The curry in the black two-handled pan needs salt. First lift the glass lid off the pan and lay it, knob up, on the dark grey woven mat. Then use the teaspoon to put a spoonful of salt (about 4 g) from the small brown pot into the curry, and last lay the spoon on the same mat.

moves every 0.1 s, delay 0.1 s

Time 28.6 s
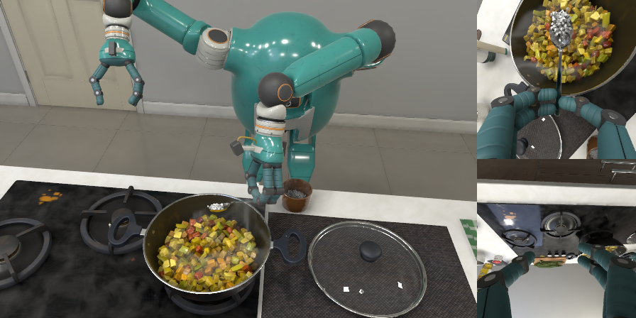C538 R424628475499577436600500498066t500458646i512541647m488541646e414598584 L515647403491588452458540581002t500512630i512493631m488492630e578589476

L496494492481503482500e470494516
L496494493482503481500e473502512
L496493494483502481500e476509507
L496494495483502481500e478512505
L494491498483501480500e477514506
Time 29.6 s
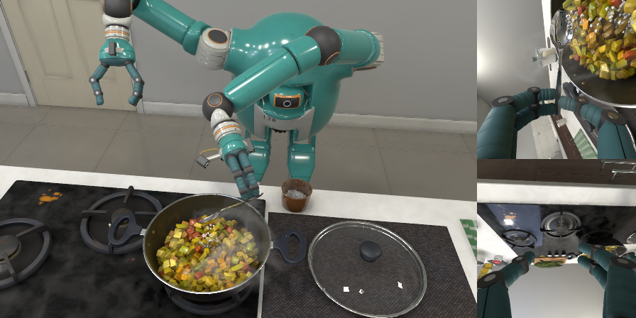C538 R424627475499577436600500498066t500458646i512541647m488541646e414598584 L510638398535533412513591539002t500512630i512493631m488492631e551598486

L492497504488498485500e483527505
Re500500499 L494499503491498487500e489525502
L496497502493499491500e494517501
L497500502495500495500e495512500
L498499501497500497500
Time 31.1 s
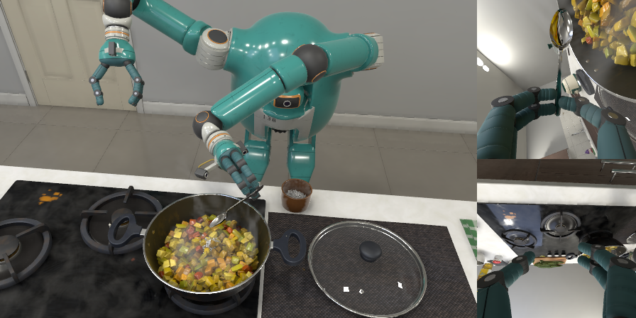C538 R424628475499577436600500499066t500458646i512541647m488541646e414598584 L514637400548510413529592527002t500512630i512493631m488492631e548607485

L555507503510487521500
L557509504510487521500
L557509504510487521500
L556508503510487521500
L556508503510487521500
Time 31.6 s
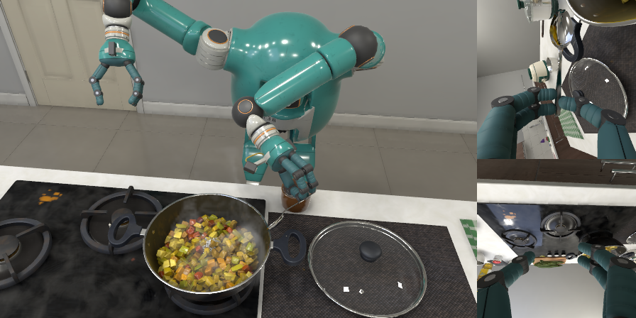C538 R424628475499577436600500499066t500458646i512541647m488541646e414598584 L543642403555543429486589543002t500512630i512493631m488492631e574592476

L557509503510487521500
L557509503510487522500
L557509503510487522500
L558509503510487521500
L558509502510487521500
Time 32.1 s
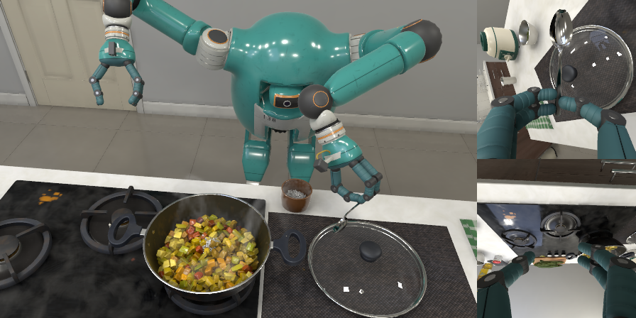C538 R424628475499577436600500499066t500458646i512541647m488541646e414598584 L574648406545575451443566548002t500512630i512493631m488492630e608589474

L558509502510488521500
L558509502510488521500
L558509503510487521500
L557511503510487520500
L555516502509488519500e536515519
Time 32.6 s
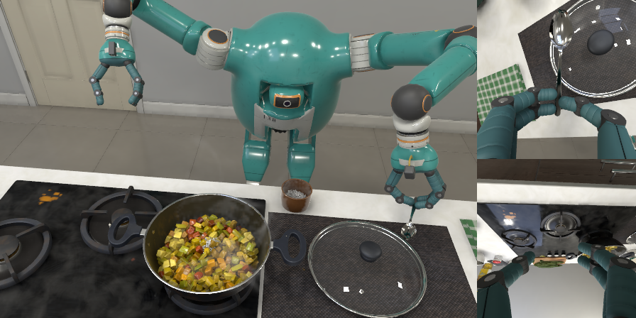C538 R424628475499577436600500499066t500458646i512541647m488541646e414598584 L604654409519595474413529540002t500512630i512493631m488492630e639595482

L547527502507490517500e528516514
L535538501506493513500
L520547501503496507500
L507550500
L501544501500500500500
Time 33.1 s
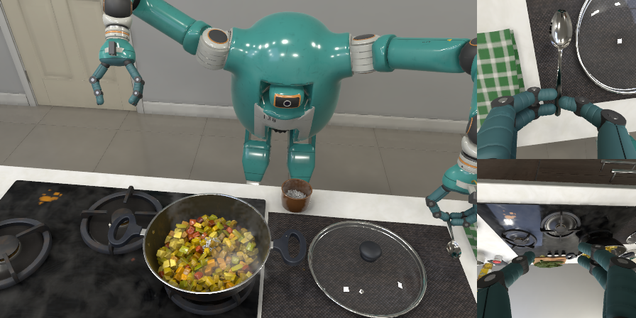C538 R425627475499577436600500498066t500458646i512541647m488541646e414598584 L625671410496599487404500527002t500512630i512493631m488492630e652605488

L500535500500500500500
L499524500
L499515500
L500507500
hold
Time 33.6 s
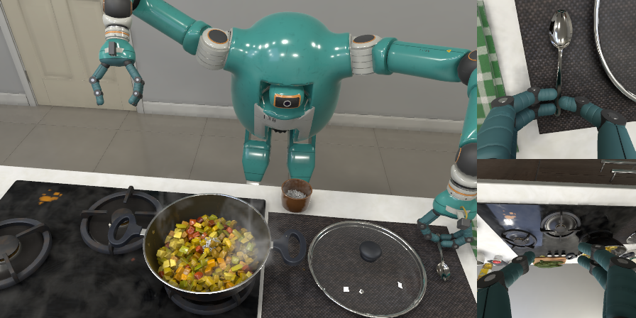C538 R424628475499577436600500498066t500458646i512541647m488541646e414598584 L625688410496599487404500527002t500512630i512493631m488492630e653611486

hold
L500499501t500496498m500503499
L499499501t500501499i500497500m500497500
Lt500510499i500487500m500487500
Lt500517500i500485500m500484500
